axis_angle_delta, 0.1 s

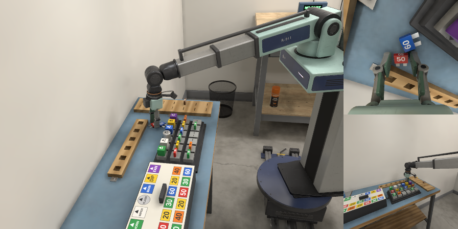R 795 153 839, 7 3 -100, -39 92 0, 38. Base. Camera 709 1254 1588, 0 -84 -54, -100 3 -6

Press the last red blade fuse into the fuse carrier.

position: 0.0 0.0 -0.3; rotation: 0.19 -0.76 0.62 0.1
